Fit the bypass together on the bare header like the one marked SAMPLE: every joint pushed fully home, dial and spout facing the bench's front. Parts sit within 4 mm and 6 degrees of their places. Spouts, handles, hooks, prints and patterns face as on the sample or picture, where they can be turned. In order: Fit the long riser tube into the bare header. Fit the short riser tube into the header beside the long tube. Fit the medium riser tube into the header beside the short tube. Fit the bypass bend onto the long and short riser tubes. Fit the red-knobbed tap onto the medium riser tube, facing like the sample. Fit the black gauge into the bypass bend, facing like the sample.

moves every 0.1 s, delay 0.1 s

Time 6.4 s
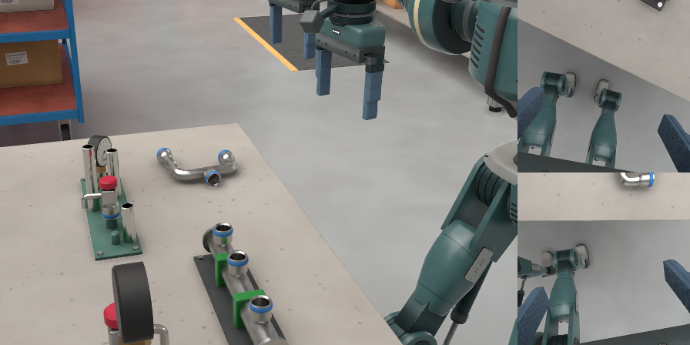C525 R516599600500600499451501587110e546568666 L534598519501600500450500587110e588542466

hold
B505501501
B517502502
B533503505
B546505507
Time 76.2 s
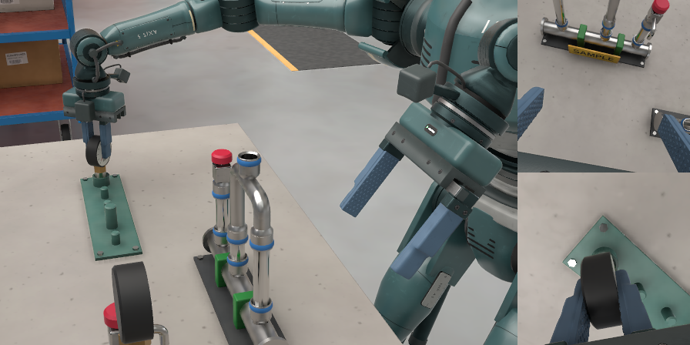C525 R421650588499600500595501469024e491580611 L527591406444581484472500596110e633561409

R506463490
R514460480500499500500
R521465469500498500500
R526473462500498499500
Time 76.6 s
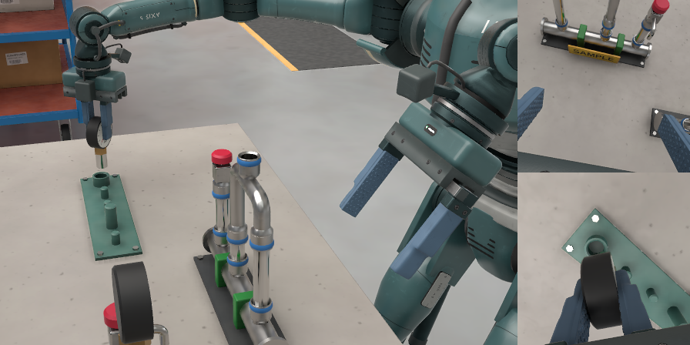C525 R424637584499600500595501469024e492575614 L527591406444581484472500596110e633561409

R528478459500498499500
R528478458500498500500
R528477458500498500500
R528477459500498499500e496488489
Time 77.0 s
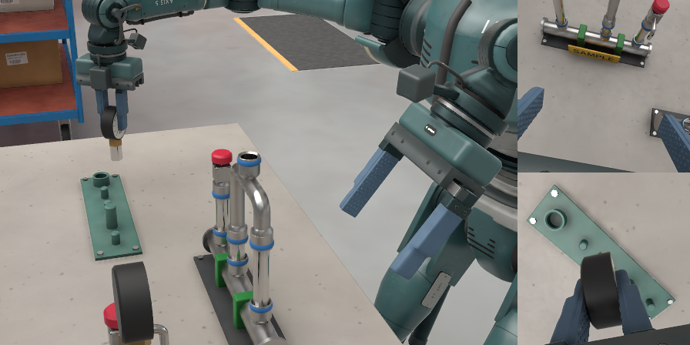C525 R435626567499600500596501472024e492571615 L527591406444581484472500596110e632561409

R527476460500498499500
R526474460500498500500
R526471461500498500500
R525468462500498500500
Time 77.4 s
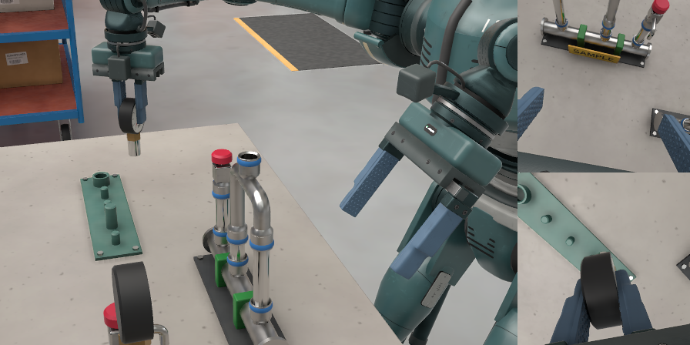C525 R447616549500600500597500475024e491567609 L527591406444581484472500596110e633561409

R524467464500498500500
R524466464
R524466464500498500500
R524467464e499480471
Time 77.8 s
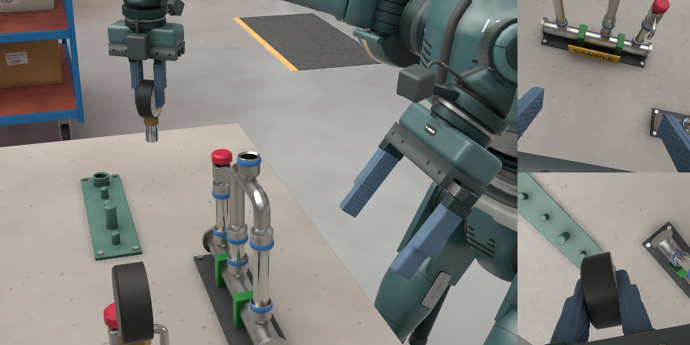C525 R457602533500600500597500477024e489561600 L527591406444581484472500596110e633561409

R524467464500498500500e501479470
R524468463500498500500e503480468
R526472461e504481465
R527477459500498500500e508477465
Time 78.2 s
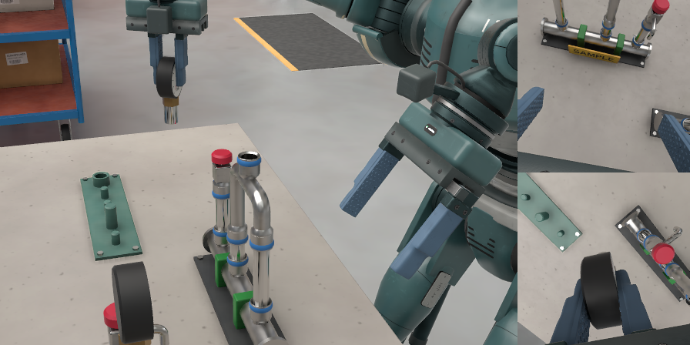C525 R467588518500600500598501480024e489552587 L527591406444581484472500596110e633561409

R528483457e510479463
R529489455499498500500e510487461
R530493455500497500500e511491459
R530493455500497500500e514492458
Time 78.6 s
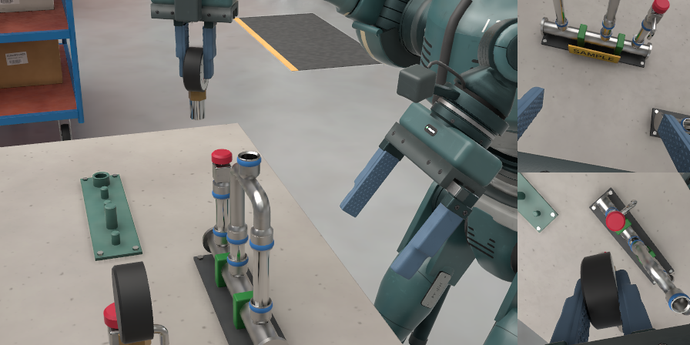C525 R479580499500600500598500483024e493544571 L527591406444581484472500596110e633561409

R530493454e517494457
R529494456499498500500e519496458
R524496464e518496465
R517497474500499500500
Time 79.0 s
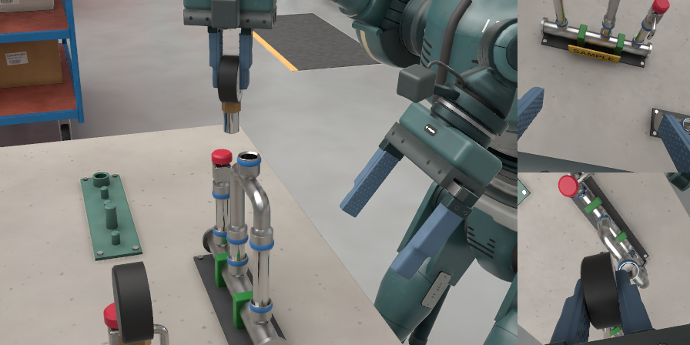C525 R492577480500600500599500486024e500542552 L527591406444581484472500596110e633561409

R508500487
R502503496
R500503500
hold
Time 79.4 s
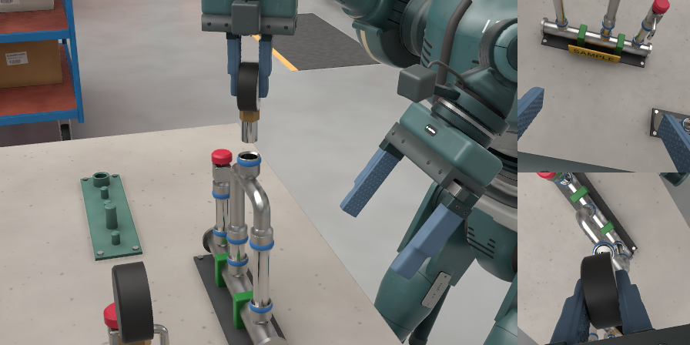C525 R497577473500600500599500487024e504541545 L527591406444581484472500596110e633561409

hold
hold
R499504501499499500500
R499508501
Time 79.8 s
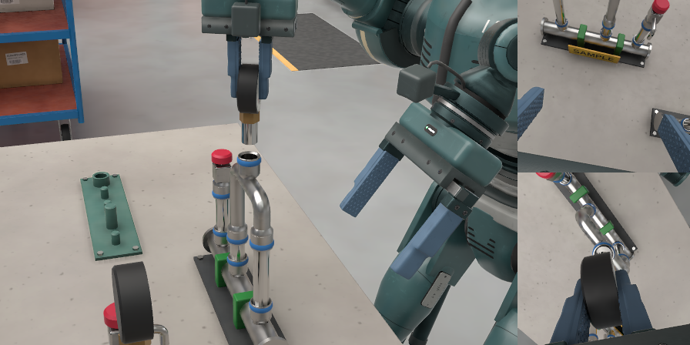C525 R497578473500600500599500487024e504541545 L527591406444581484472500596110e633561409

R500509501499500500500
R500508501499499500500
R500508500500492500500
R500509500500485500500
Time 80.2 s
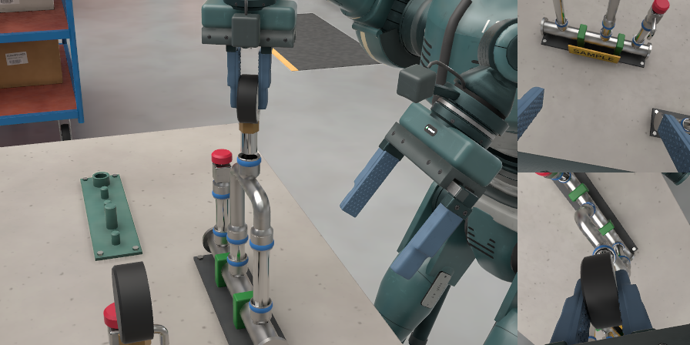C525 R496582473500600499599500490024e502543547 L527591406444581484472500596110e633561409

R500510500500482500500
R500510500500481500500
R499513500500481500500
R499517500501482499500
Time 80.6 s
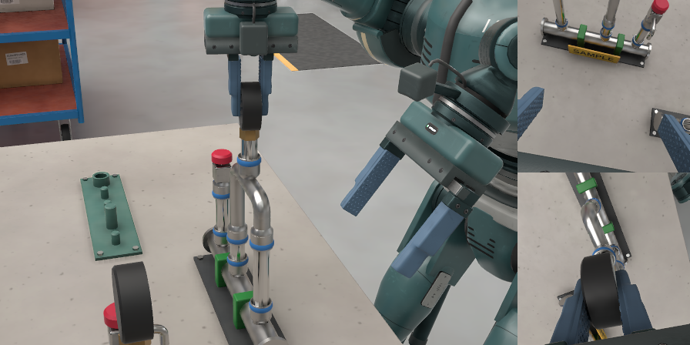C525 R497584473499600498599501515024e500545547 L528591406443581484472500596110e633561409

R499521499501488499500
R499526499
R499530499
R499531499
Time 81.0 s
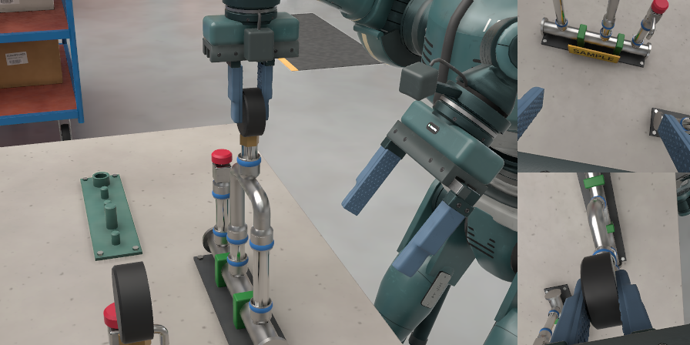C525 R497587473499600497596502529024e499547548 L528591406443581484472500596110e633561409

R499526499
hold
hold
R499523500
R499525500
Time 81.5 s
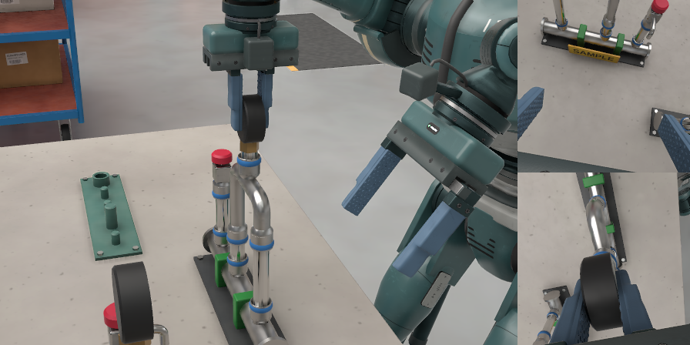C525 R497588473499600497596502529024e498548548 L528591406443581484472500596110e633561409

hold
hold
hold
R499511500501500500500
R500503500500500500500
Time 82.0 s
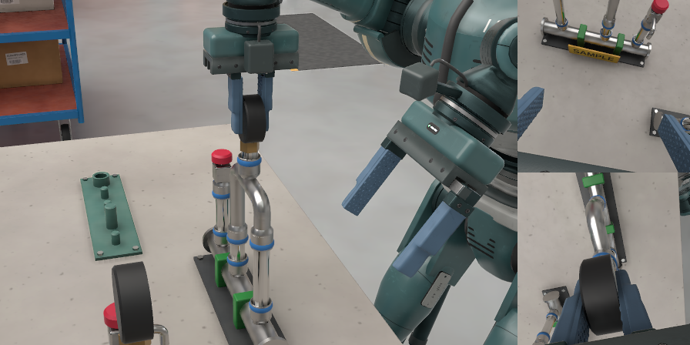C525 R497590473499600497596502529024e498548548 L528591406443581484472500596110e633561409

R500501500
hold
hold
hold
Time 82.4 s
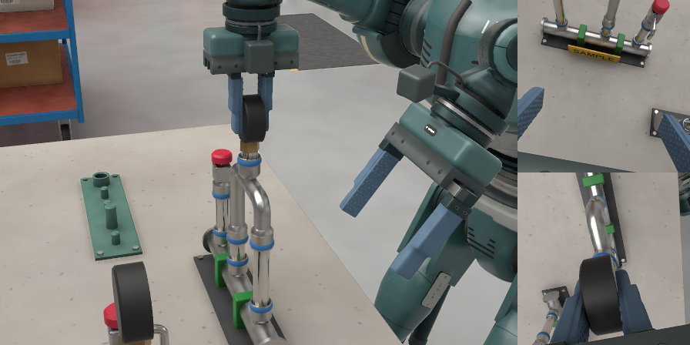C525 R497590473499600497596502529024e498548549 L527591406444581484472500596110e632561409

R500501500500500500518
hold
hold
hold
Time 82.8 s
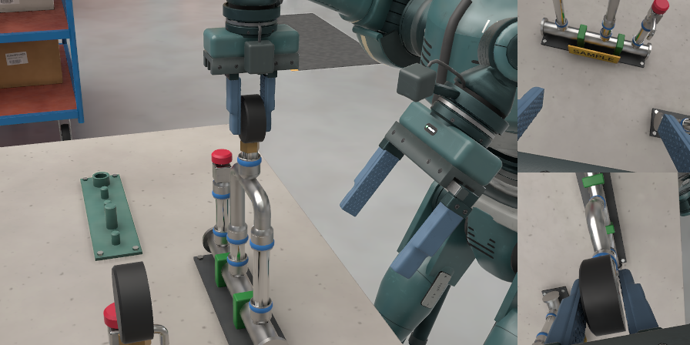C525 R497590473499600497596502529034e498548549 L527591406444581484472500596110e632561409

R500499500
R500490500
R500479501
R500468506
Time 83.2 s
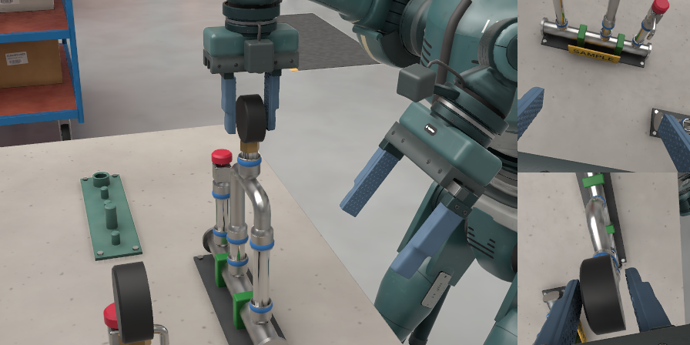C525 R497588473499600497596502529042e498548549 L527591406444581484472500596110e633561409

R499465513
R496476527
R494490540
R494499547
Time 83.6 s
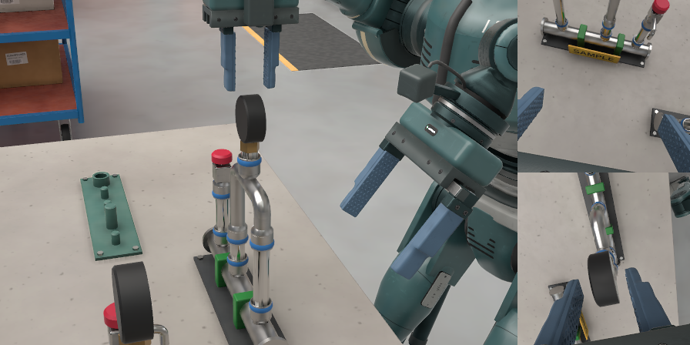C525 R496576479499600497596502529042e499542553 L527591406444581484472500596110e633561409

R495500546
R497500537e493499537
R497500527e498495527
R499501514e500496515
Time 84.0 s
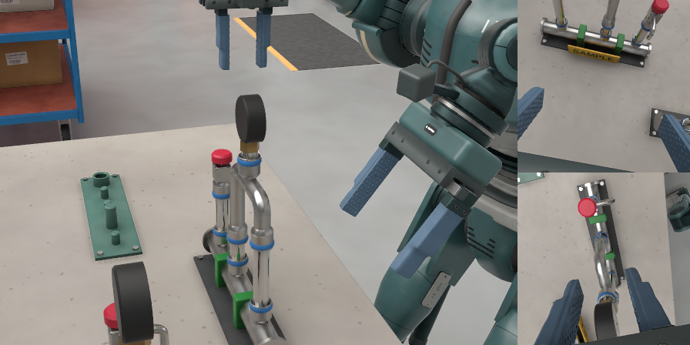C525 R494575498499600496596502529042e493542571 L527591406444581484472500596110e633561409

hold
hold
R500500499
hold
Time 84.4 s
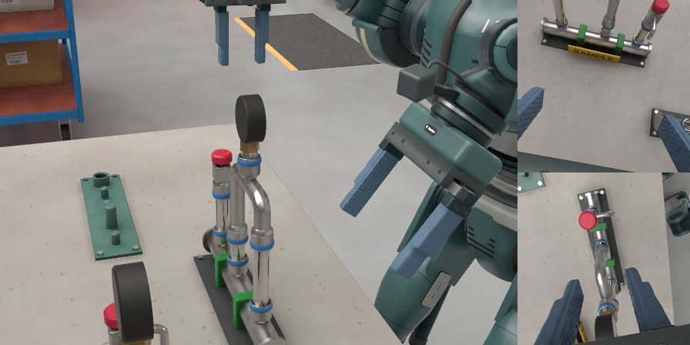C525 R494575501499600497596502529042e493541575 L527591406444581484472500596110e633561409

hold
hold
hold
hold
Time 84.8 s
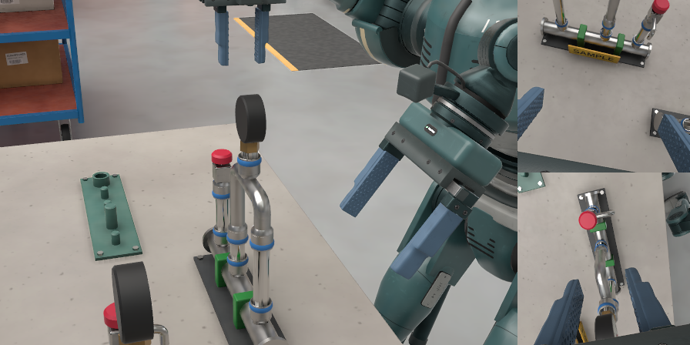C525 R494575501499600497596502529042e493541575 L527591406444581484472500596110e633561409

hold
hold
hold
hold
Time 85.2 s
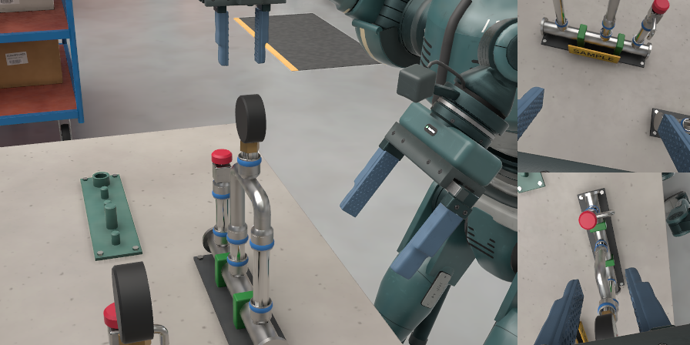C525 R494575501499600497596502529042e493541575 L527591406444581484472500596110e633561409

done
